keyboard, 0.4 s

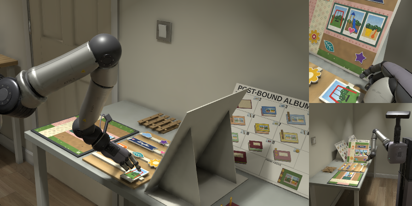R -57 644 1134, 39 82 42, 74 0 -68, 43, tips 13 1 104, 12 77 105, 5 36 62, -9 34 55. Base. Camera 1509, 1 35 94, 100 -3 0

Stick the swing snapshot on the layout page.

> d3 f5 w3 x1
